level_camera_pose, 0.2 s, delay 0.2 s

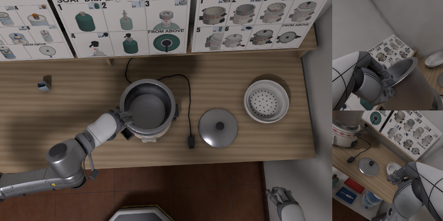R 336 944 -121, 0 100 0, -6 0 100, 104, tips 9 -10 133, 25 112 135, 7 113 135, -11 113 131. L -122 931 163, 39 84 38, -62 54 -57, 0, tips 17 -43 133, 28 -58 135, 10 -59 135, -11 -46 60. Base. Camera 2018, 0 98 21, 100 0 0
R584736220500600500494500600104t500500500i500500500m500500500r500500500 L470733291539584538438554443000t500500500i500500500m500500500r500500500 B500500500

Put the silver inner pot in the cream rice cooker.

L471743290538584539438555444001t501475489i494514493m495515491
